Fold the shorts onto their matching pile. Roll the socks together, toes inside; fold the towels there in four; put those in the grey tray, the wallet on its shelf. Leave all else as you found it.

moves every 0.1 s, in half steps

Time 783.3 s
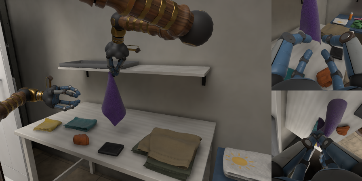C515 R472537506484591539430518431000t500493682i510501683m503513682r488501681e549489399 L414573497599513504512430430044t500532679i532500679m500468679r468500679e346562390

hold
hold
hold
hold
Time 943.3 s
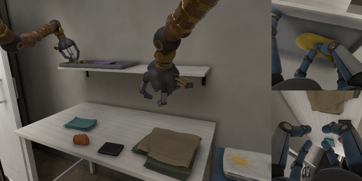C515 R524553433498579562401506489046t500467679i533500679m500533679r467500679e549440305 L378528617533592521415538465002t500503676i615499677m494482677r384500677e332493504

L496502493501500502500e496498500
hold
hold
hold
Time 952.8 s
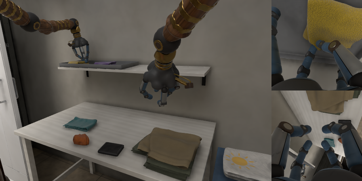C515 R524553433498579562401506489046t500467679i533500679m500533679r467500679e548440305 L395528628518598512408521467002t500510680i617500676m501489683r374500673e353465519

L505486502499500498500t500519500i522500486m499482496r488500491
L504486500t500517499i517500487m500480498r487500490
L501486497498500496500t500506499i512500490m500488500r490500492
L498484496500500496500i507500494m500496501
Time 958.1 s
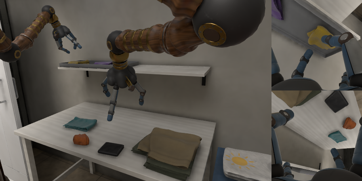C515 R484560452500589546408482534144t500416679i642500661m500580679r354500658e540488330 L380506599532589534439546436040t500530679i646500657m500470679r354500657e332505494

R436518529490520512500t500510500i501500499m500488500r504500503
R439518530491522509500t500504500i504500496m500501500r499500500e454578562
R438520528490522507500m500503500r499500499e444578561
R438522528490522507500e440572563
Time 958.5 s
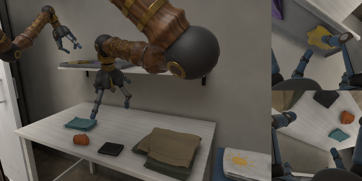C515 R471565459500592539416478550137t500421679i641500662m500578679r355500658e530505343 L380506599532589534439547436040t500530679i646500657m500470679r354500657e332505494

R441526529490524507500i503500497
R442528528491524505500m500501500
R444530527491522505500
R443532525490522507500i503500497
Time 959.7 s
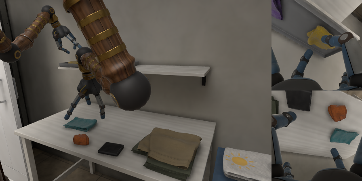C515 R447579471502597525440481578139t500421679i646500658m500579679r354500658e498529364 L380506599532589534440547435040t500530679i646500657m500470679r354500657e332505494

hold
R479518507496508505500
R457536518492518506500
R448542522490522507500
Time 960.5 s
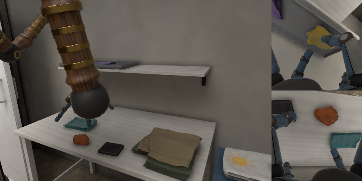C515 R431593478499599513462488592139t500421679i646500657m500579679r354500658e469537371 L379506599532589534440547435040t500530679i646500657m500470679r354500657e332505494

R480524508494510501500e459504521
R487520505496506500500e499498528
R488518506497504499500
R489516508497504499500
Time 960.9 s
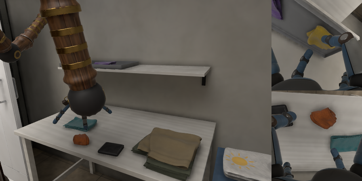C515 R428598480500600508466492594139t500421679i646500657m500579679r354500658e465537376 L380506599532589534440546435040t500530679i646500657m500470679r354500657e332505494

R487514509496504500500e534486543
R481524512494506501500e542480559
R480532517492508502500e533476568
R481530516492508502500
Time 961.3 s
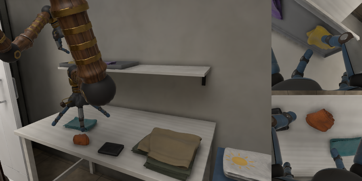C515 R424604484501600502472498596139t500421679i646500657m500579679r354500658e472533388 L379506599531589534440547435040t500530679i646500657m500470679r354500657e332505494

R486522512495506503500
R493510504
R499500498
hold
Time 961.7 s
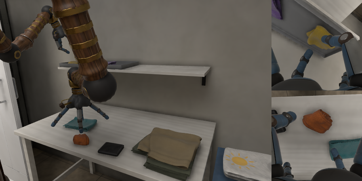C515 R422607485500600500473500596139t500421679i646500657m500579679r354500658e472532393 L379506599532589534440547435040t500530679i646500657m500470679r354500657e332505494

R503500496500500500500
hold
Rt500501500m500498500 L502498499
R499504498t500507500m500493500
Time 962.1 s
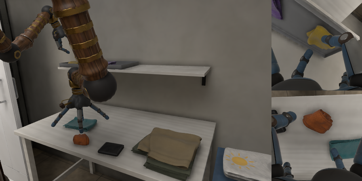C515 R422607485500600500473500596137t500421679i646500657m500578679r354500658e472532393 L380506599532589534440546435040t500530679i646500657m500470679r354500657e332505494

R498512496t500511500m500488500
R496522497t500510500m500488500
R494530497t500504500m500499500
R494534497t500504500i498500501m500494500r501500501
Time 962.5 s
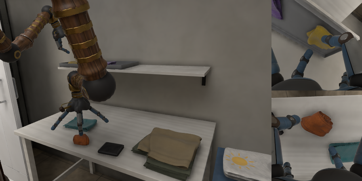C515 R421613485500600500473500596117t500431679i646500658m500569679r354500658e471532394 L380506599532589534440547435040t500530679i646500657m500470679r354500657e332505494

R496536497t500501500i500501500m500499500r499500500
R496536497i501500500m500499500
R496536497t500507499i499500502m500491499r503500502
R498534496t500501500i499500500m500499500r501500500
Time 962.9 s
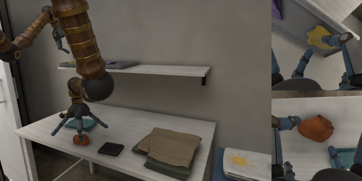C515 R420621485500600500473500596107t500436678i645500658m500563679r358500661e470532395 L380506599532589534440546435040t500530679i646500657m500470679r354500657e332505494

R498534496t500503500m500495500
R498532496t500499500i502500498m500502500
R498528496r495500496
R500520496
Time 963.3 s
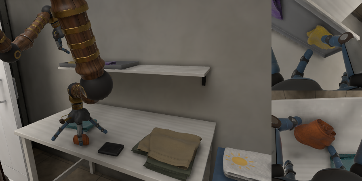C515 R419628485500600500473500596108t500436678i646500657m500563679r358500662e468531396 L380506599532589534440547435040t500530679i646500657m500470679r354500657e332505494

R501514497
Rr496500496
R500500496
hold
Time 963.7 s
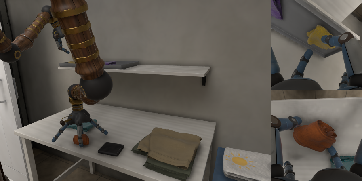C515 R419630485500600500473500596108t500436678i646500657m500564679r357500660e468531397 L380506599532589534440547435040t500530679i646500657m500470679r354500657e332505494

Rr496500496
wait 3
R503498496
Re508494511
hold
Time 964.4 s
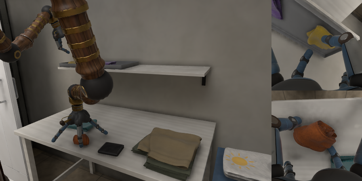C515 R419630485500600500473500596108t500436678i646500657m500564679r357500660e469531397 L380506599532589534440547435040t500530679i646500657m500470679r354500657e332505494

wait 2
Rt500504500m500496500r497500497
Rt500510500m500490500
Rt500511500m500488500
Rt500511500m500488500
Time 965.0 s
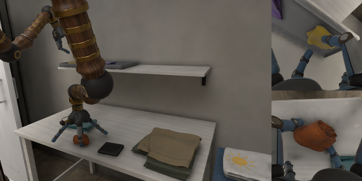C515 R419630485500600500473500596092t500444679i646500657m500556679r358500661e469531397 L380506599532589534440547435040t500530679i646500657m500470679r354500657e332505494

Rt500511500m500488500
Rt500511500m500488500
Rt500511500m500488500
Rt500511500m500488500
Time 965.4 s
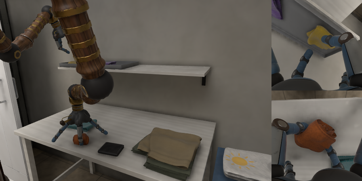C515 R419630485500600500473500596068t500456679i646500657m500544679r358500661e469531397 L380506599532589534440547435040t500530679i646500657m500470679r354500657e332505494

Rt500511500m500488500
Rt500511500m500488500
Rt500503500m500498499
Rt500504498i497500503m500493497r498500498
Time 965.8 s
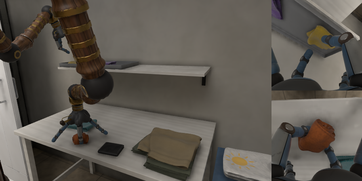C515 R419630485500600500473500596041t500470679i646500657m500530679r358500661e469531397 L380506599532589534440547435040t500530679i646500657m500470679r354500657e332505494

Rt500506497i493500506m500489495r502500502
Ri493500506r506500505
Ri492500506m500493498r508500506
Ri492500506r508500506
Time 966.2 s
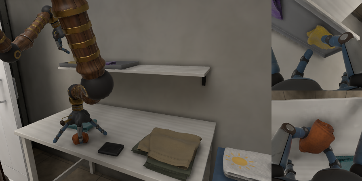C515 R419630485500600500473500596027t500475676i639500663m500522675r363500666e469531397 L380506599532589534440547435040t500530679i646500657m500470679r354500657e332505494

Ri492500506r506500504
Rt500502500i492500505r505500504
Ri492500505r505500503
Ri492500505r505500503
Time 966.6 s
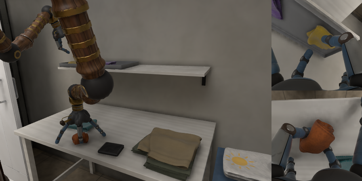C515 R419630485500600500473500596026t500475677i630500670m500521676r370500670e469531397 L380506599532589534440547435040t500530679i646500657m500470679r354500657e332505494

Ri492500505m500497499
Rt500502499i492500504r504500502
hold
Ri496500502r503500502
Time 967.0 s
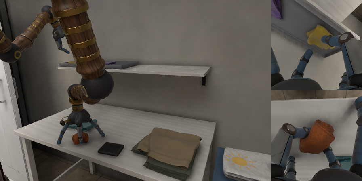C515 R419630485500600500473500596025t500476677i618500676m500520675r377500674e469531397 L380506599532589534440547435040t500530679i646500657m500470679r354500657e332505494

Ri496500502r504500502
Ri497500501r503500501
Rr501500500
Rr502500501
Rr504500501
Rr503500501
Rr503500501
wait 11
R501486497
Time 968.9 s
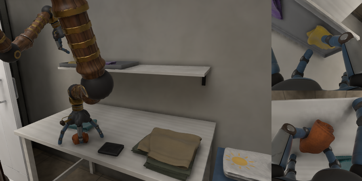C515 R419630485500600500473500596025t500476676i616500677m500520675r384500677e469531397 L380506599532589534440547435040t500530679i646500657m500470679r354500657e332505494

R501468497
R504450498502500499500
R504440498505500497500
R504434500507504496500
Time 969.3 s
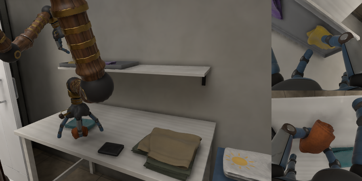C515 R420618485501600503474497596024t500476676i616500677m500520675r384500677e469532393 L380506599532589534440547435040t500530679i646500657m500470679r354500657e332505494

R506434503508508498500
R511436508510510497500
R515438512509510495500e509500500
R517440516511512494500e513498507
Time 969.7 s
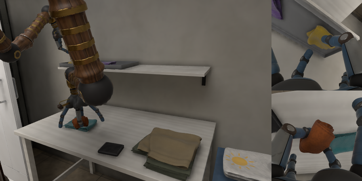C515 R422604488503599510481491598024t500476676i616500677m500520675r384500677e469534389 L379506599532589534440547435040t500530679i646500657m500470679r354500657e332505494

R518444518512512496500
R512466510
hold
R501498497
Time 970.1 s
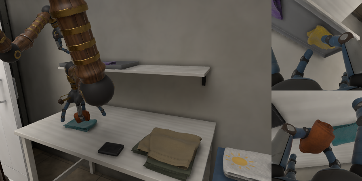C515 R424598491505599514485487598024t500476676i616500677m500520675r384500677e470534389 L380506599532589534440547435040t500530679i646500657m500470679r354500657e332505494

hold
hold
R509482504504504498500
R517458516510510497500
R520444521513512495500
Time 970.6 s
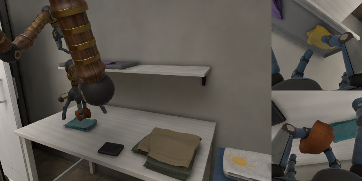C515 R426594493507598517488484598024t500476676i616500677m500520675r384500677e471534389 L380506599532589534440547435040t500530679i646500657m500470679r354500657e332505494

R522442520512512496500
R522440520512512498500
R519440519512512498500e515490517
R518440518511510499500e519490519
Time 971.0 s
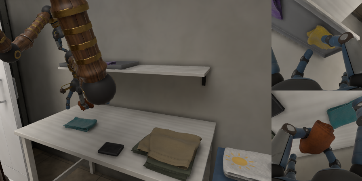C515 R430581498511596525497475597024t500476676i616500677m500520675r384500677e472533390 L380506599532589534440547435040t500530679i646500657m500470679r354500657e332505494

R518440518511510499500e515490519
R517440516512510501500e513492520
R518440518512510501500
R518440518511512499500
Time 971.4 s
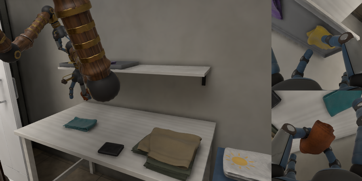C515 R434569503512594531504468595024t500476676i616500677m500520675r384500677e475531393 L380506599532589534440546435040t500530679i646500657m500470679r354500657e332505494

R515440517511512499500
R518440518512510501500
R518440518512510501500
R519440519511510499500
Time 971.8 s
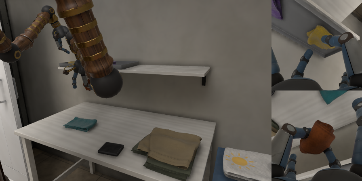C515 R438556507515591538512460591024t500476676i616500677m500520675r384500677e477529398 L380506599532589534440547435040t500530679i646500657m500470679r354500657e332505494

R520440521512510501500e519480533
R518442522512512501500e521478532
R521444523512512501500
R519444524509510500500
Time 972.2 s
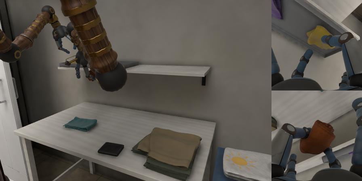C515 R442541514519588544520452585024t500476676i616500677m500520675r384500677e480525404 L380506599532589534440547435040t500530679i646500657m500470679r354500657e332505494

R520442526507508501500
R521444527505508502500
R521444527503506501500
R519444528503506501500
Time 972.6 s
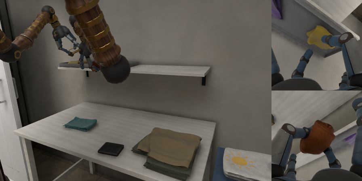C515 R447529521521586546526449582024t500476676i616500677m500520675r384500677e483520413 L380506599532589534440547435040t500530679i646500657m500470679r354500657e332505494

R519444528504506503500e518464547
R523446531505506502500e519464544
R524448533503508501500e514464544
R525454534504508503500e511464542
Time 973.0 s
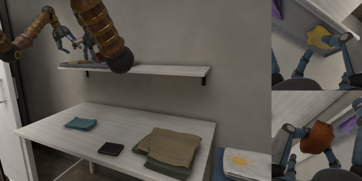C515 R451517528522585547531448580024t500476676i616500677m500520675r384500677e487512423 L380506599532589534440546435040t500530679i646500657m500470679r354500657e332505494

R526456541504506503500
R528464546503506501500
R530474550501506502500
R531482551499506503500
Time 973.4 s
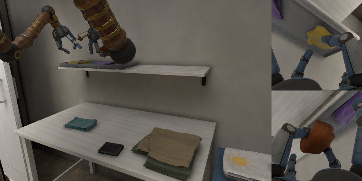C515 R457510539524585547536448578024t500476676i616500677m500520675r384500677e488504431 L380506599532589534440547435040t500530679i646500657m500470679r354500657e332505494

R532484553497504504500
R530486554497502504500
R532488553497502504500e506454537
R531490551497502504500e506452537
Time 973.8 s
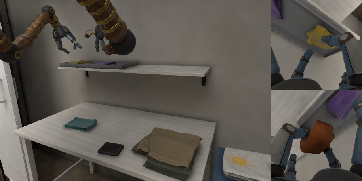C515 R464507552523588543539452578024t500476676i616500677m500520675r384500677e489495439 L380506599532589534440546435040t500530679i646500657m500470679r354500657e332505494

R534490552497504504500
R532496553496502505500
R530502554494500505500
R532510553493500504500
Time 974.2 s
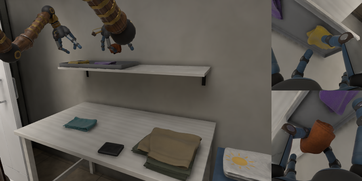C515 R471507565520590538542457580024t500476676i616500677m500520675r384500677e488485447 L380506599531589534440547435040t500530679i646500657m500470679r354500657e332505494

R531516551493500504500
R528520546494500505500
R524520537496498505500
R520518526496498502500
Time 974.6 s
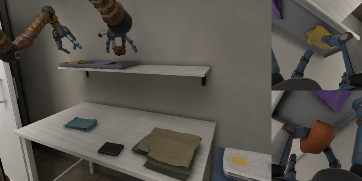C515 R477512576517593532544464582024t500476676i616500677m500520675r384500677e485475454 L380506600532589534440546435040t500530679i646500657m500470679r354500657e332505494

R514512518498500501500
R508506507
R504500498501500502500
hold
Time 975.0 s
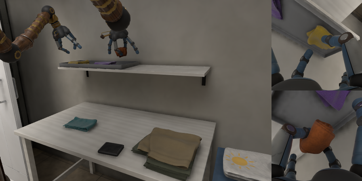C515 R478514579516594530544466583024t500476676i616500677m500520675r384500677e483472456 L380506599532589534440547435040t500530679i646500657m500470679r354500657e332505494

hold
hold
R501500497
R501504497
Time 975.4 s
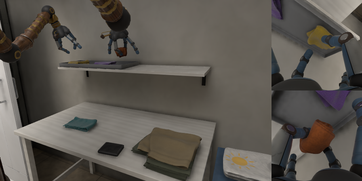C515 R479514579516594531544466583024t500476676i616500677m500520675r384500677e483472456 L380506599532589534440547435040t500530679i646500657m500470679r354500657e332505494

R501506497
R499512498
R500518500
R503520501
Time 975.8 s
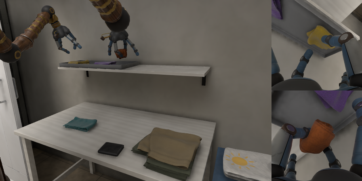C515 R478517580516594530544466583024t500476676i616500677m500520675r384500677e483473456 L380506599532589534440547435040t500530679i646500657m500470679r354500657e332505494

R503518501
R503518501
R504518503
R504518503
